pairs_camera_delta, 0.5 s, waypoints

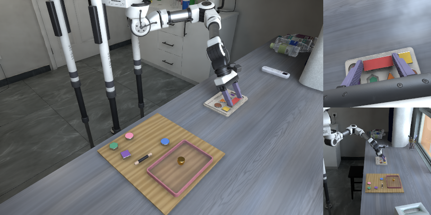R 323 -36 972, 42 89 17, -69 44 -58, 71. Base. Camera 1362, 0 -81 -59

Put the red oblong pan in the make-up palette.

position x=+0 y=+4 z=+3 grip=+10 | base forward=+0 left=+0 turn_left=+0.0
